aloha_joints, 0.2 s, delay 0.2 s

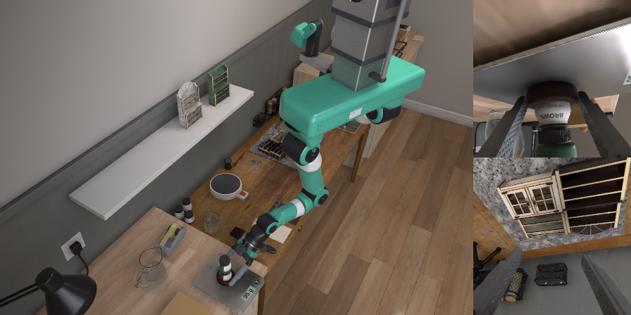R joints 6 51 29 0 -52 -6, 599 -266 164, 48 -5 -87, 1 100 -5, 80. L joints 92 -28 123 -1 -45 1, -12 509 156, -3 77 -64, -100 -4 0, 67. Torso joints 444. Base. Camera -696 928 1395, 63 -43 -65, -56 -83 0
[1.603, -0.491, 2.142, -0.010, -0.779, 0.010, 0.83, 0.110, 0.898, 0.511, 0.001, -0.901, -0.111, 1.00, 0.444, 0.000, 0.000, 0.000]

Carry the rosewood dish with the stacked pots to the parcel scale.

[1.607, -0.488, 2.140, -0.005, -0.780, 0.005, 1.00, 0.109, 0.898, 0.511, -0.002, -0.900, -0.109, 1.00, 0.444, 0.000, 0.000, 0.000]
